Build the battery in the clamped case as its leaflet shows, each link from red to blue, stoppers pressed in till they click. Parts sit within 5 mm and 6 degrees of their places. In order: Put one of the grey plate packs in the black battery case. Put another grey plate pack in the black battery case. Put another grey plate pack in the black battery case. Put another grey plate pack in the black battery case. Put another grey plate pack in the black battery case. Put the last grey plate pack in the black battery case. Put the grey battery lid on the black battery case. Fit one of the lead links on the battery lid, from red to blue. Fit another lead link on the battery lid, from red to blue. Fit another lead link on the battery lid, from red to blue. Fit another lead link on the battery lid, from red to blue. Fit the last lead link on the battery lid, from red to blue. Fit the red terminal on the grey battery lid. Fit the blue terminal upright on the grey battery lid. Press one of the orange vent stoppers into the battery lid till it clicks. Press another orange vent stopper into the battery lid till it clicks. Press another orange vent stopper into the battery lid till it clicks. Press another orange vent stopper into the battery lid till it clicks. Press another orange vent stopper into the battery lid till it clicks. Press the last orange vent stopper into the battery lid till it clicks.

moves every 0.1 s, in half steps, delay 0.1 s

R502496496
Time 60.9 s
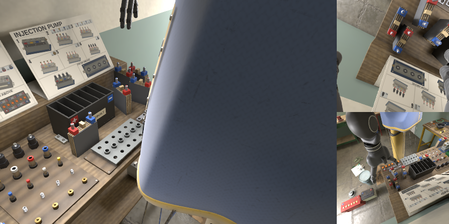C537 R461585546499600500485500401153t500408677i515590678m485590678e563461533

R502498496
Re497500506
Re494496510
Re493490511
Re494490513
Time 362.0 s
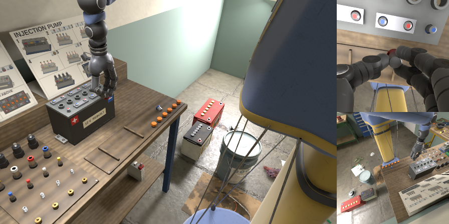C537 R442632453502600504543495590007t500484676i515514679m485513678e503505534

R398474419t500510496i500492496m500493497
R402492423t500508497i500493497m500494498
R414506431t500510496i500492497m500493497
R441514452t500511496m500492497
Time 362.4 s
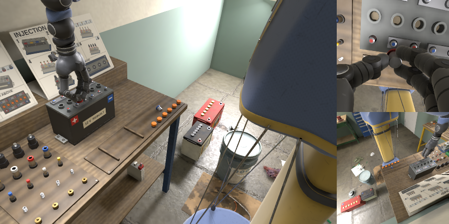C537 R421628436503600504543495590007t500484676i515513678m485513678e490501511

R471516475i500491497
R493512493
Rt500510496i500492497m500493497
Rt500507497i500493497m500495498
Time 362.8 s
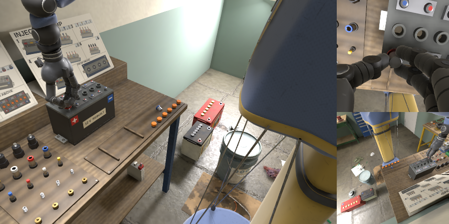C537 R414630431502600504543495590006t500484676i515514678m485513678e486503501

hold
R503502503
R503506503499500501500t500508497i500494498
R504510504499500504500
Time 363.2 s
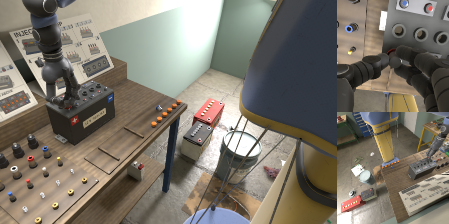C537 R414630431502600504543496590007t500484676i515513678m485513678e486504501

R506518503499500504500
R506522503497500503500
R504522501
R503516503
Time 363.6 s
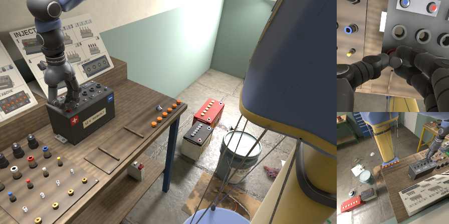C537 R414634431500600502543498590007t500484676i515514678m485513678e486506503

hold
R503502500
hold
R504502501
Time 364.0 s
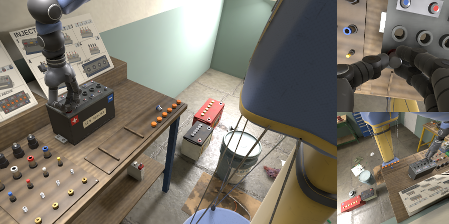C537 R414636431500600502543498590007t500484676i515514678m485513678e486507503

Rt500506498i500495498m500496499
Rt500502499i500498499m500499499
Rt500499500i500501500m500501500
Rt500498500i500502500m500502500
Rt500497500i500504500m500504500
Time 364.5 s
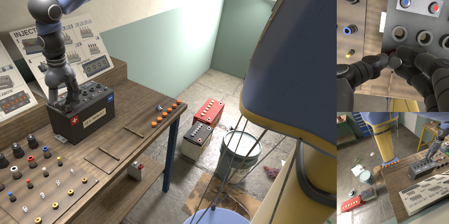C537 R414636431500600502543498590009t500483677i515514678m485513678e486507503

Rt500496500i500504500m500504500
Ri500504500m500504500
Rt500499500i500503500
Rm500502500
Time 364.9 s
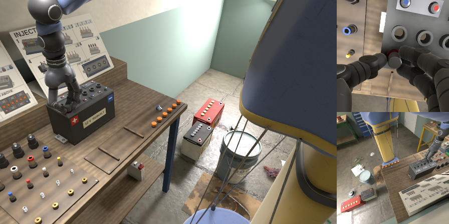C537 R414636431500600502543498590016t500479677i515518678m485517678e486508503

hold
R504498501
hold
R506496503
R506486503500502500500
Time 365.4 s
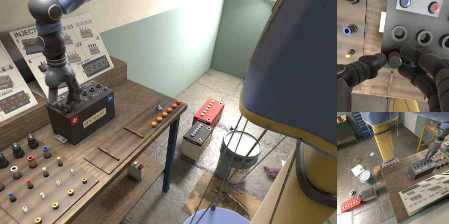C537 R414636431500600502543498590019t500479677i515520678m485519678e486507503

R509470505500506500500t500496500i500504500m500504500
R523454516501522501500t500495500m500505500e501478499
R542448529501542501500e507456513
R559456540503560500500e515468531
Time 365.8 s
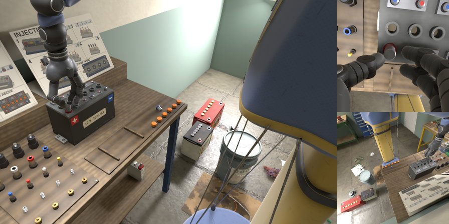C537 R417629433499600503553498585026t500475677i515523678m485523678e488504506

R570474545503570500500e518482536
R573494548503574500500e518490536
R575512549501574499500e518508536
R575524547503574497500e518530539
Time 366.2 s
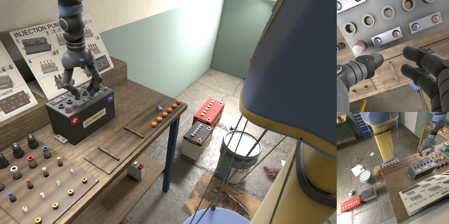C537 R431625442499600504587498549028t500474677i515524678m485524678e493496518

R573530548503574497500e513518527
R575536547504574498500e515518528
R575540549504574498500e519536535
R576544548503574497500e524552542
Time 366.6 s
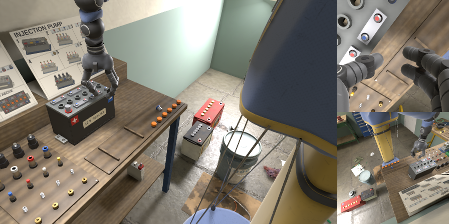C537 R446631452502600505600498498028t500474677i515524678m485524678e499498528

R573542548503574497500
R575542546503574497500
R573544548503576497500
R575544549503574497500
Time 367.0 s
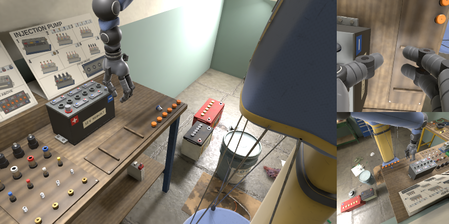C537 R461640462506600504585497447028t500474677i515524678m485524678e508508541

R575544549501574496500e545550549
R576542548501574496500
R575542549501574496500
R573542548500574497500
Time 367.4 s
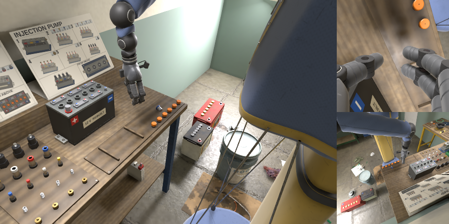C537 R475649471510600501545496411028t500474677i515524678m485524678e520518554

R575544549500574497500
R575544549500574497500e570542548
R576544548500574497500
R573542548500574497500
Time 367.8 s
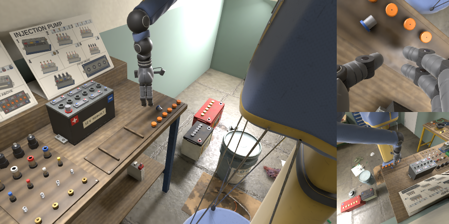C537 R490657481510599495493496400028t500474677i515524678m485524678e536528567

R575542546499572499500
R559534540499558499500
R543524527499540499500
R523512514499522499500
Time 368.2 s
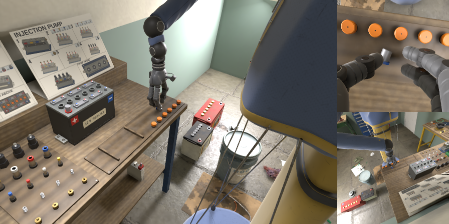C537 R503665490508599490449495414028t500474677i515524678m485524678e556535577

hold
R500502500
hold
hold
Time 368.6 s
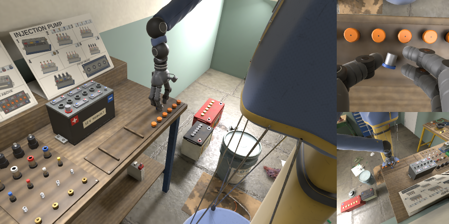C537 R505666491508599489444495418028t500474677i515524678m485524678e560537579

hold
R504508501e481500491
R504516501
R501526501
R504534501501498501500
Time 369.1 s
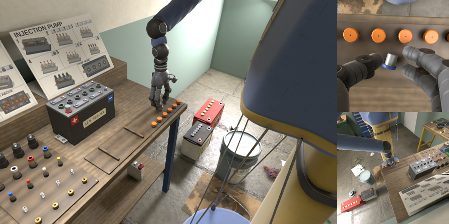C537 R505667491508599488444495417028t500474677i515524678m485524678e560537579

R504532501
R504526501
R503518500
R501510501
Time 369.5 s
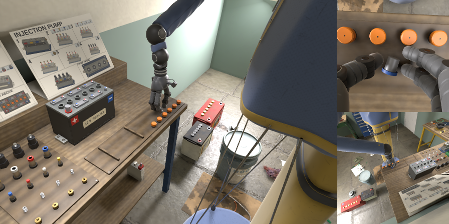C537 R505673491508599489445495417028t500474677i515524678m485524678e559540577

R501504501
hold
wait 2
R503500500t500504500i500495500m500496500
Rt500505500i500494500
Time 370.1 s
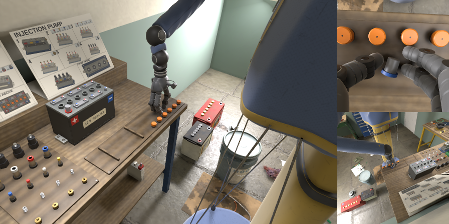C537 R505675491508599489444496417028t500474677i515524678m485524678e559541577

Rt500505500i500494500m500496500
Rt500505500i500494500m500496500
R503500503t500505500i500494500m500496500
Rt500505500i500494500m500496500
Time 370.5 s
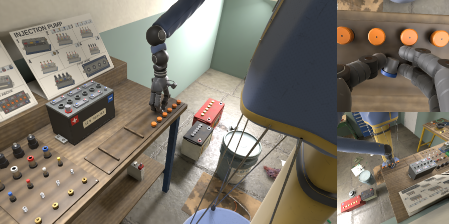C537 R505675491508599489444495417017t500480677i515518678m485520678e559541577

Rt500500499i500494500m500501500
Rt500499500i500494500
Rt500501500i500499500m500499500
Rt500505499i500498499m500496499
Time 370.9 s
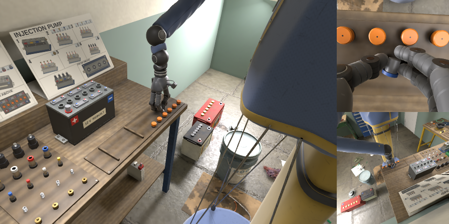C537 R505674491508599489444495417011t500481676i515510679m485520678e559541577

Rt500508497i500497497m500494498
Rt500508497i500496498m500492498
Ri500497498
Rm500492497
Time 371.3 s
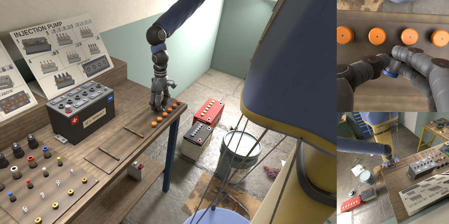C537 R505674491508599489444495417006t500485676i515507676m485519678e559541577

Rm500491497
hold
hold
R503500500
R503496500
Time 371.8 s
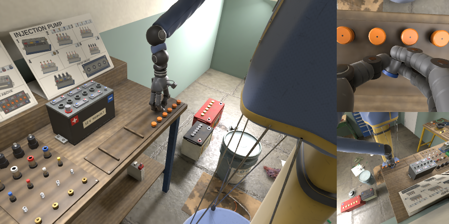C537 R505674491508599489445495417005t500485676i515506675m485519678e559541577

R503488500
R501480501
R500476503497502500500
R497474506493504499500
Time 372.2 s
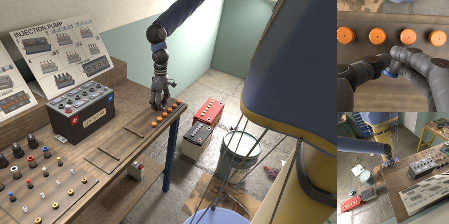C537 R505672491508599489445495417005t500485676i515506675m485519678e560540578

R492478511486510497500
R483486517479518496500e529496514
R478494526470524496500e540500516
R472500529465528497500
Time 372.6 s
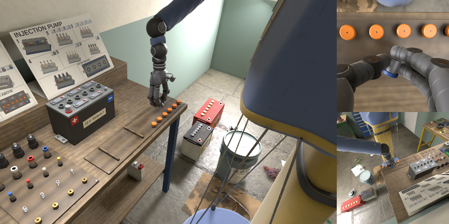C537 R502667492508598480438489422005t500485676i515506675m485519678e566538581

R470502532460532495500
R468504533459532497500
R468504533459534497500
R468504533459534497500
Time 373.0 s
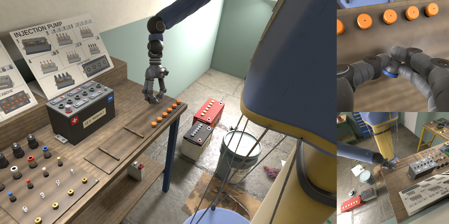C537 R496667498505589454423474441005t500485676i515506675m485519678e578540585

R471506533459534497500
R470506532459534497500
R471508533459534497500
R471508530459534497500
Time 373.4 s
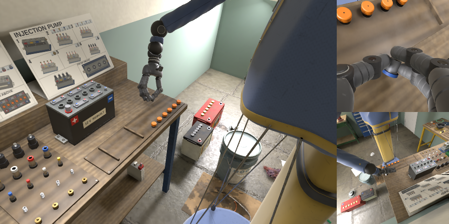C537 R488667503494572431412464470005t500485676i515506675m485519678e588547586

R472508529459534497500
R472508529459534497500
R474508530459536497500e525566480
R474510527459534497500
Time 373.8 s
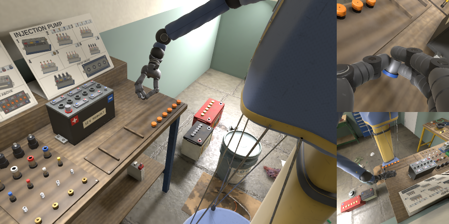C537 R481668509479550416407463502005t500485676i515506675m485519678e596558584

R478512523466528498500t500504499m500490496
R485516516473522499500
R493518510484516499500
R500522503
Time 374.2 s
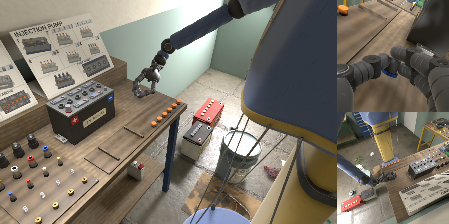C537 R476669514463530412409470528005t500484676i515506675m485518678e602569580

R500518500
R501512499499502501500
hold
hold
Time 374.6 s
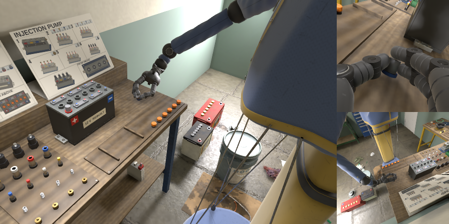C537 R475672514460528413410471532005t500484676i515506675m485518678e603573578

hold
R503504503
R501506501
R503508500
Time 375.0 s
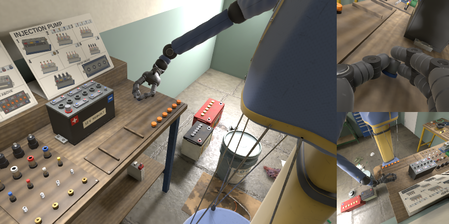C537 R475673515460528413410471532005t500484676i515506675m485518678e603573578

R503508500
R503508500
R501508501t500506498m500492498
R503500500
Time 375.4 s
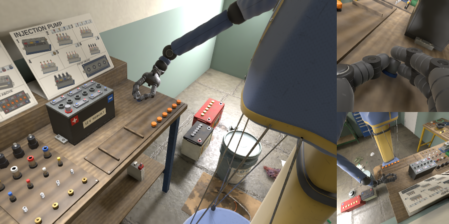C537 R475674514460528413410471532005t500484676i515506675m485518678e602574577

R503498500
hold
hold
hold
hold
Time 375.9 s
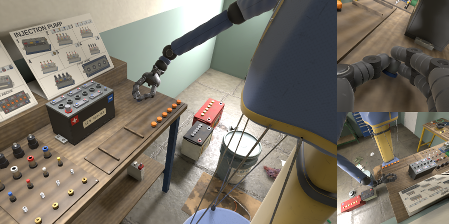C537 R475674514460528413410471532005t500484676i515506675m485518678e602574577

hold
R503502500t500504498i500499500m500493497
Rt500501499i500499500m500498499
Rt500499500i500501500m500501500
Rt500498500i500503500m500502500
Rt500497500i500505500m500503500
Rt500496500i500505500m500504500
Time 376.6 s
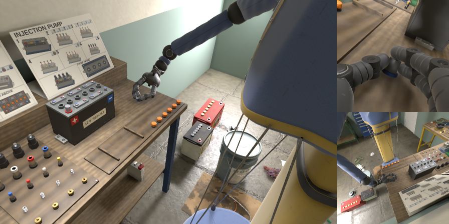C537 R475674514460528413410471532008t500483676i515506675m485520678e602574577

Rt500489500i500517502m500511500
Ri500517502m500508500
Rm500503500
Ri500507501
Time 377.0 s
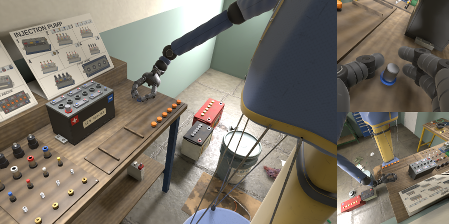C537 R475674514460528413410471532029t500473676i515520677m485528678e602574577

hold
hold
R501494501
R501486501
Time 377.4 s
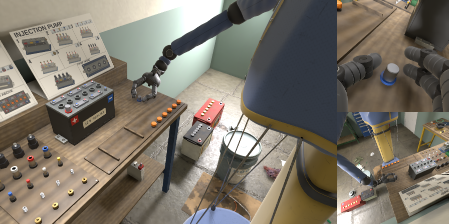C537 R475674514460528413410471532034t500471676i515527678m485528678e602574577

R503476503503498500500
R503472503507496501500
R500472503517490500500
R500478500527486501500
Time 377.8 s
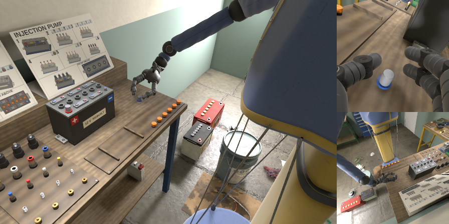C537 R475669515461531413410469529034t500471676i515527678m485528678e603571579

R496480504537482499500
R499486504544478498500t500504500i500496500m500495500
R497486503547476498500
R499488501549474498500t500504500i500496500
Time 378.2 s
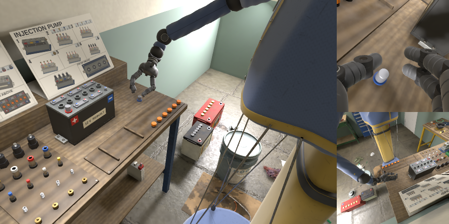C537 R474666515472553420407464509030t500473676i515525678m485525678e598559583

R497490503552474497500m500497499e421436505
R497490503555474497500t500502500m500499500
R497494503555472497500t500502499i500498499m500497499
R497496500555472497500t500499500i500501500m500501500
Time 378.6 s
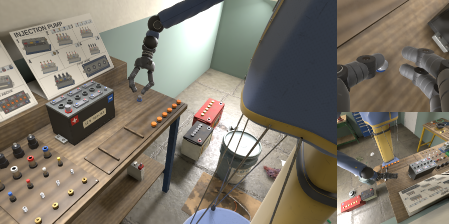C537 R474665516485579441408467480024t500476676i515523678m485522678e587546586

R499500499555474497500t500500501i500500501m500501500
R500502497555474497500t500500501i500500501
R499504499554474496500e389468466
R499502499549476498500
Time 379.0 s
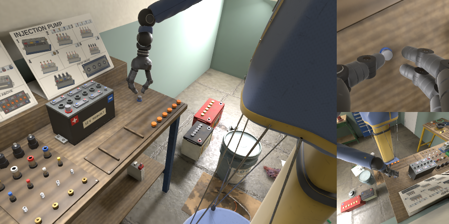C537 R474666517494596473414481453024t500476677i515522678m485522678e573538584

R499502499540482499500
R501504499527488498500
R503502500514494500500
R503502500506498500500
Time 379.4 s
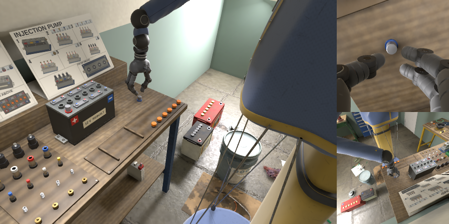C537 R473666517496600496420495441023t500477677i515522678m485522678e559534579

hold
hold
hold
hold
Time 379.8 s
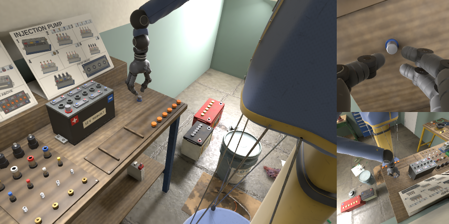C537 R473666517496600497420495440023t500477677i515522678m485522678e558534578

hold
R501502501
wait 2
R503500500
hold
R504504498
R510512496
R514524494
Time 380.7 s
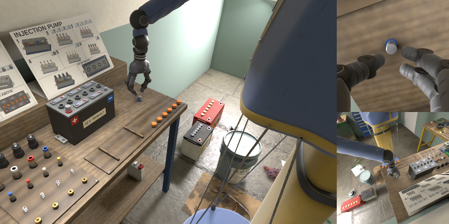C537 R473667517496600497420495440023t500477677i515522678m485522678e557534578

R515536493
R513538495501502499500
R507530498
R503516500500500500500
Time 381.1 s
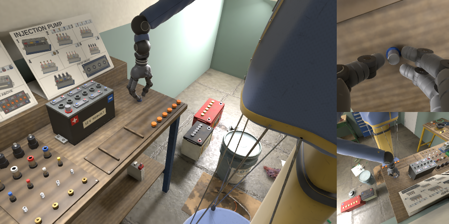C537 R476673516497600497419496441023t500477677i515522678m485522678e557538577

hold
hold
Rt500505500i500495500m500496500
Ri500494500
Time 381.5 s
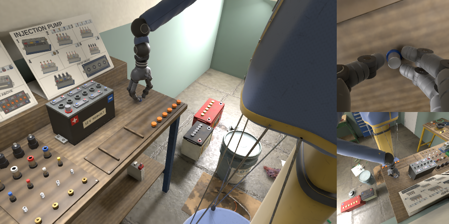C537 R476675516497600498419496441023t500477677i515522678m485522678e557539577

Rt500506500i500494500m500496500
Rt500506500i500494500m500496500
Rt500506500i500494500m500496501
Rt500501499i500494499m500495500
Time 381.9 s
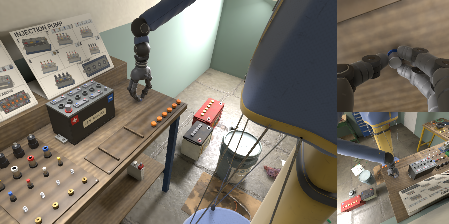C537 R476675516497600498419496441011t500484677i515515679m485518678e557539577

Rt500504498i500497498m500497499
Rt500509496i500494497m500495497
Rt500514494i500493496m500493496
hold
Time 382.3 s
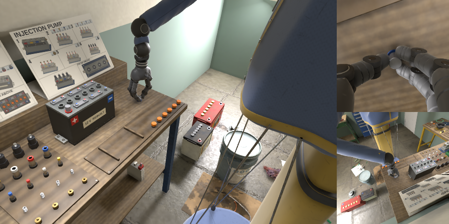C537 R476675516497600498419496441008t500485677i515513678m485517678e557539577

Rt500511495i500492497m500491496
Rt500510496i500493498m500490496
Rm500489496
hold
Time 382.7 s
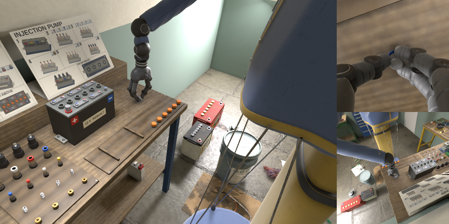C537 R476675515497600498419496441006t500486676i515511677m485517678e557539577

R503494500
R501482499
R494458492e476476493
R485438481
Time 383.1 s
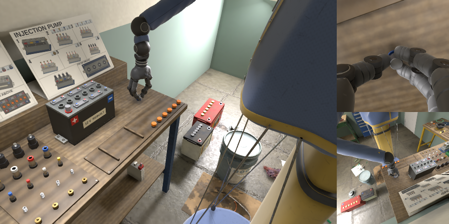C537 R475672515497600498419496441006t500486676i515511677m485517678e557538577

R467420460
R452416443500500500500
R442412430e416464458
R441414429e413462452
